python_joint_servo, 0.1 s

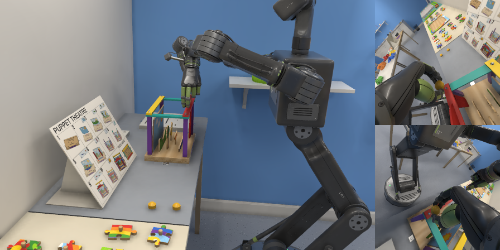R joints 86 52 -71 82 124 -105 -85, 441 -260 1056, 0 1 -100, -56 83 1, 19, tips 14 31 124, 23 66 126, 6 65 125, -10 42 58, -22 41 52. L joints 112 -3 -106 77 107 -115 167, 441 9 1058, 1 0 -100, 5 -100 0, 19, tips 16 -31 124, 23 -65 126, 7 -66 125, -10 -43 56, -22 -42 51. Torso joints 430. Base. Camera 302 1310 1413, 10 -94 -32, -99 -11 2
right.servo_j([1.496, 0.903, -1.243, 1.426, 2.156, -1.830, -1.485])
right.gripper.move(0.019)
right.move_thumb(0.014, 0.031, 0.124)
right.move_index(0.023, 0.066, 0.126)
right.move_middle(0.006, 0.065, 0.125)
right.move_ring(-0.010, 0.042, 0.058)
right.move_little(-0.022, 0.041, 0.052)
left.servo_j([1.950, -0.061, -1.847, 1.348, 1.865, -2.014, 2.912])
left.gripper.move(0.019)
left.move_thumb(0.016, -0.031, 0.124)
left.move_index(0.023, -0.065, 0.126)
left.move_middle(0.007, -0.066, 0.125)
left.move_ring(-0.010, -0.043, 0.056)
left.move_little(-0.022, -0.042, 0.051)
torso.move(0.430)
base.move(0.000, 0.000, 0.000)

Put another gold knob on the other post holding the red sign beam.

right.servo_j([1.491, 0.904, -1.243, 1.424, 2.152, -1.829, -1.493])
right.gripper.move(0.004)
right.move_thumb(0.015, 0.039, 0.122)
right.move_index(0.023, 0.060, 0.124)
right.move_middle(0.006, 0.061, 0.124)
right.move_ring(-0.010, 0.043, 0.056)
left.servo_j([1.943, -0.065, -1.851, 1.342, 1.859, -2.010, 2.912])
left.gripper.move(0.004)
left.move_thumb(0.017, -0.040, 0.121)
left.move_index(0.022, -0.060, 0.124)
left.move_middle(0.007, -0.061, 0.123)
left.move_ring(-0.011, -0.043, 0.056)
left.move_little(-0.021, -0.041, 0.052)
